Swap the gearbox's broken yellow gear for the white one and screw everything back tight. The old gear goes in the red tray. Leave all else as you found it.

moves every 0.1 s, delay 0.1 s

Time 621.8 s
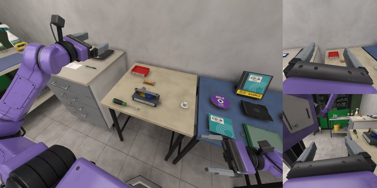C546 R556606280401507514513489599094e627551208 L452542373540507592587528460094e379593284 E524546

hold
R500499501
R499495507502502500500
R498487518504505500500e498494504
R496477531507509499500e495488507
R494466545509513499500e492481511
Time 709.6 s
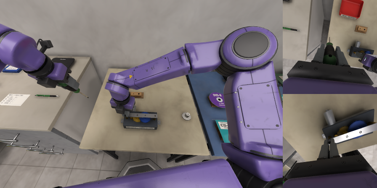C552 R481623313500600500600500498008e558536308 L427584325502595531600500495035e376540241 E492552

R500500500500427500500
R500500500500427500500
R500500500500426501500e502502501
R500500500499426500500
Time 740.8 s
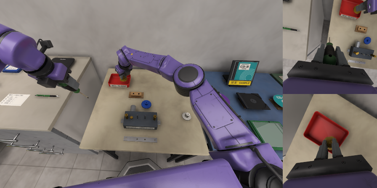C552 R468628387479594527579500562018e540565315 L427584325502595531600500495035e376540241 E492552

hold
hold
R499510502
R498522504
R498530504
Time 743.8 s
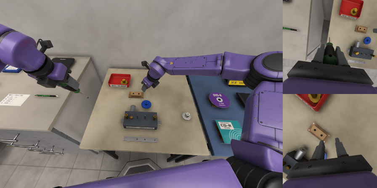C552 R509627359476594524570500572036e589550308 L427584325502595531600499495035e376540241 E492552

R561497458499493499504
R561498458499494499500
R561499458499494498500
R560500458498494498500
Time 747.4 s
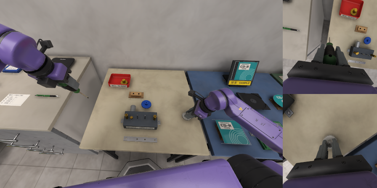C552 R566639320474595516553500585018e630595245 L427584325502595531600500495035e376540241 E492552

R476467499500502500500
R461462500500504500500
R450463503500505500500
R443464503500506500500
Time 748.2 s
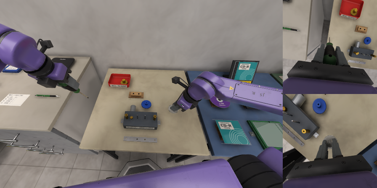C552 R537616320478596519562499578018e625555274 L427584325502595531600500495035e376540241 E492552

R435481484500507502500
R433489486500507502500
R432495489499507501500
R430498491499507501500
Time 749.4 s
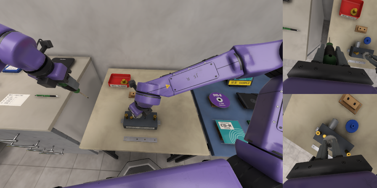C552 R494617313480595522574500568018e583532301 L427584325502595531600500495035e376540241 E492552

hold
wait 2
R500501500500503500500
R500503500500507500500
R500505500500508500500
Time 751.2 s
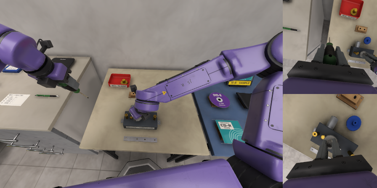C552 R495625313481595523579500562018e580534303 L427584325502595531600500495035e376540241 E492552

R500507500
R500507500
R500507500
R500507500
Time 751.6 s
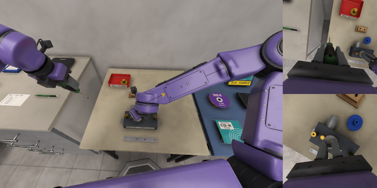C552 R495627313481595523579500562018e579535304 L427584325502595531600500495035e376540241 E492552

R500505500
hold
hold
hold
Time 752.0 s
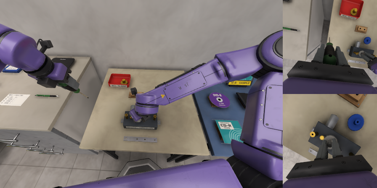C552 R495629313481595523579500562018e578536305 L427584325502595531600500495035e376540241 E492552

R500501500500500500518
hold
hold
R500500500
R500498500
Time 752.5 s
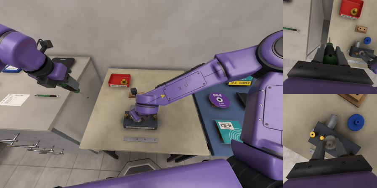C552 R495629313481595523579500562036e578536305 L427584325502595531600500495035e376540241 E492552

R500488500
R501477501
R507470510500495500500
R514471520500488500504
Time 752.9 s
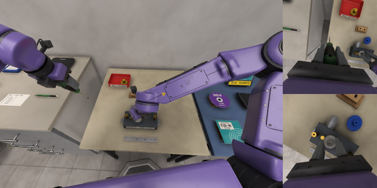C552 R495625313481595523578500562036e580535304 L427584325502595531600500495035e376540241 E492552

R522480534500480500500
R528492544500475500500
R531505549500472500500
R531516549501472500500
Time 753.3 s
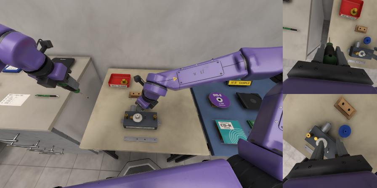C552 R503619326476595518560501580040e593538300 L427584325502595531600500495035e376540241 E492552

R527523541501476500500
R521526531501482501500
R513520518501489501500
hold
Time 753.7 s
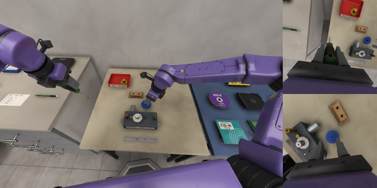C552 R510626337472595512542501591040e598545300 L427584325502595531600500495035e376540241 E492552

R502504503501498500500
hold
hold
hold
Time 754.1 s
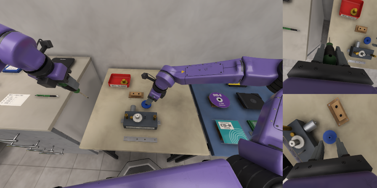C552 R511627338471595512539500592040e599547301 L427584325502595531600500495035e376540241 E492552

hold
R496511501
R492522502
R490530503
R490529504
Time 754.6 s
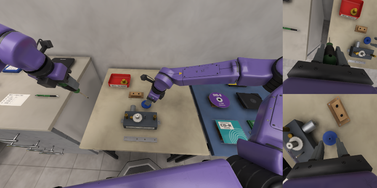C552 R509631339472595512539500592040e598547302 L427584325502595531600500495035e376540241 E492552

R494520503
R497511501
hold
hold
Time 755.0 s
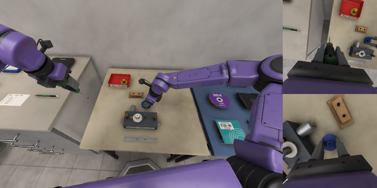C552 R507638339472595512539500592040e594550305 L427584325502595531600500495035e376540241 E492552

hold
R500500500500500500460
hold
hold
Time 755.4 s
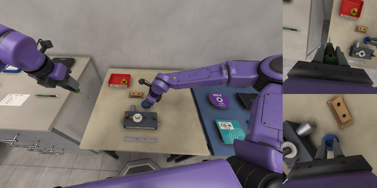C552 R507638339472595512539500592016e594550306 L427584325502595531600500495035e376540241 E492552

hold
R500499500
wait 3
R500494500
R500487500
R500472500
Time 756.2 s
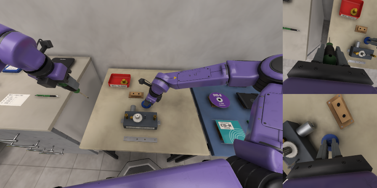C552 R507637339472595512539500592016e594550305 L427584325502595531600500495035e376540241 E492552

R500460498
R499453491
R498453481
R497458468
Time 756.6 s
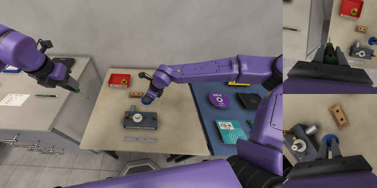C552 R507623337471595512539500592016e597545301 L427584325502595531600500495035e376540241 E492552

R496463458
R495474449
R495485445
R496499450
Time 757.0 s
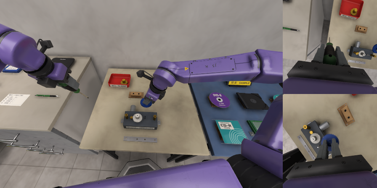C552 R506613322472595513539499592016e600540296 L427584325502595531600500495035e376540241 E492552

R497507460
R498509476
R499506488
hold
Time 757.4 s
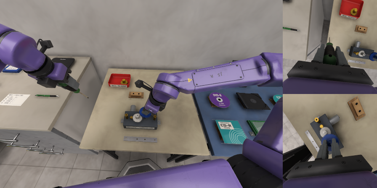C552 R505615313472595512539500592016e600539295 L427584325502595531600500495035e376540241 E492552

hold
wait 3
R500501500500498500500
R500503500500495500500
R500506500500494500500
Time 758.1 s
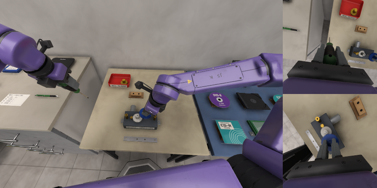C552 R505615312472595512538500592016e600539295 L427584325502595531600500495035e376540241 E492552

R500507500
R500507500
R500507500500499500500e497499501
R500507500
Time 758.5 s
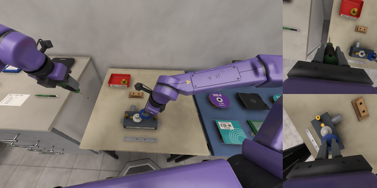C552 R505617312471595510534500594016e600540296 L427584325502595531600500495035e376540241 E492552

R500508500
R500508500
R501508500
R501507500
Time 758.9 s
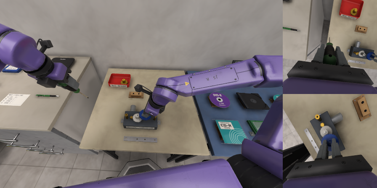C552 R505620312471595510533500594016e599540297 L427584325502595531600500495035e376540241 E492552

R501507500
R501507500
R500508500
R500508500
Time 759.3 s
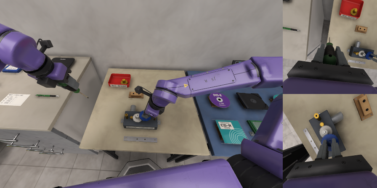C552 R505622312471595510533500594016e599540297 L427584325502595531600500495035e376540241 E492552

R501508500
R501507500
R501507500
R501507500
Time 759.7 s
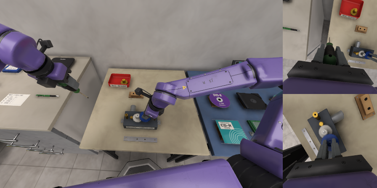C552 R505625312471595510533500594016e598541298 L427584325502595531600500495035e376540241 E492552

hold
R501503500
hold
hold
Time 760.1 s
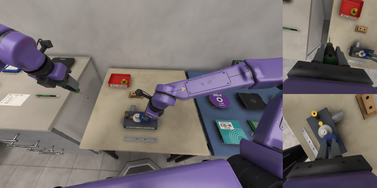C552 R505627312471595510533500594016e598542299 L427584325502595531600500495035e376540241 E492552

hold
R500500500500500500520
hold
hold
R500500500
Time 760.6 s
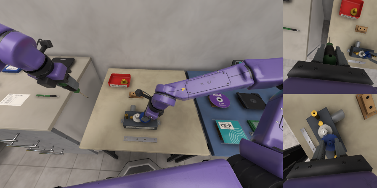C552 R505627312471595510533500594036e598542299 L427584325502595531600500495035e376540241 E492552

R500496500
R500486500
R499478495500498498500
R496474483499494493500
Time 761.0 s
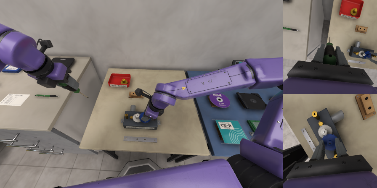C552 R505625312471595510533500594036e598541298 L427584325502595531600500495035e376540241 E492552

R493480469498490488504
R489494457497485483500
R488511452497483482500
R489528453496484483500
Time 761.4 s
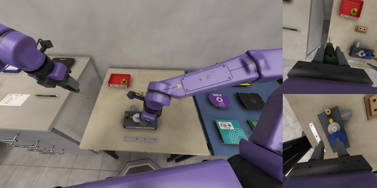C552 R502619302483598506522498598040e592535298 L427584325502595531600500495035e376540241 E492552

R491538460496486486500
R494540471497490489500
R497533481498493493500
R499520490
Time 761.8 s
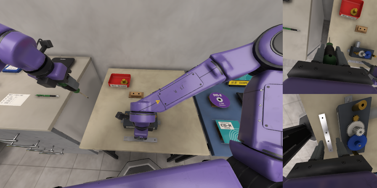C552 R499632289500600501506499600040e570534305 L427584325502595531600500495035e376540241 E492552

hold
hold
hold
hold
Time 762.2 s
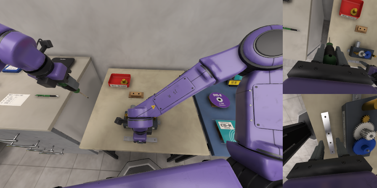C552 R499634288500600500505500600040e568535306 L427584325502595531600500495035e376540241 E492552

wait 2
R499511500
R498521499
R498528499
R499527500
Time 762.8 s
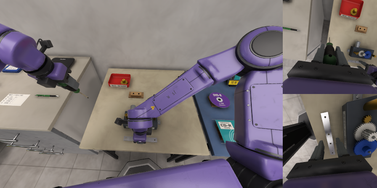C552 R499637288500600500505500600040e566536307 L427584325502595531600500495035e376540241 E492552

R500519500e490507505
Re495503502
hold
hold
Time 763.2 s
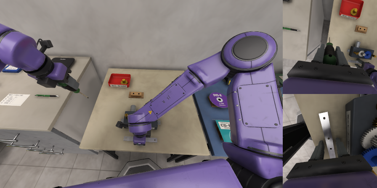C552 R499644288500600500505500600040e563539309 L427584325502595531600500495035e376540241 E492552

hold
R500500500499501500460
hold
hold
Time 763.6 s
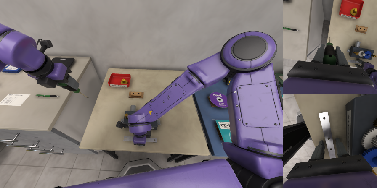C552 R499644288500600500505500600021e563539309 L427584325502595531600500495035e376540241 E492552

R500500500500500500500
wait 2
R500495500
R500489501
R500475508
R500462516
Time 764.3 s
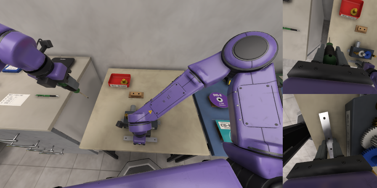C552 R499643288500600500505500600021e563539309 L427584325502595531600500495035e376540241 E492552

R501453527
R501450535
R501452542
R501458545
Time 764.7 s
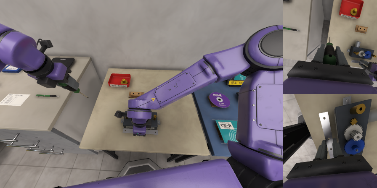C552 R499630296500600500505500600021e572534305 L427584325502595531600500495035e376540241 E492552

R501476542
R501494535
R501504523501499500500
hold
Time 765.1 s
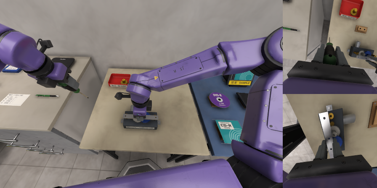C552 R499620309500600499505501600021e576533303 L427584325502595531600500495035e376540241 E492552

R500502504
hold
hold
hold
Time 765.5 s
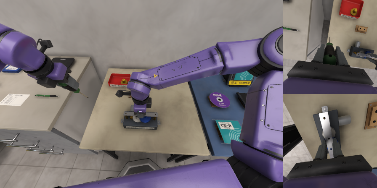C552 R499621312500600500504500600021e576534304 L427584325502595531600500495035e376540241 E492552

hold
R500501500
R500503499
R500505499
R500507500
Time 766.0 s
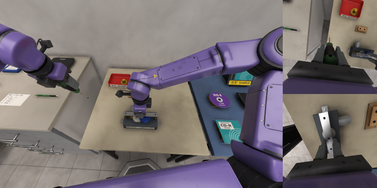C552 R499622312500600500504500600021e576534304 L427584325502595531600500495035e376540241 E492552

R500507500e497500501
R500507500e497500501
hold
hold
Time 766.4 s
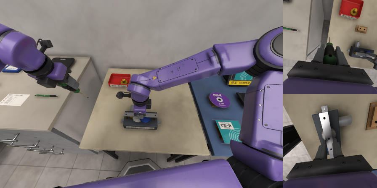C552 R499624312500600500504500600021e575534305 L427584325502595531600500495035e376540241 E492552

hold
R501501500500501500510
R501501500500501500508
hold
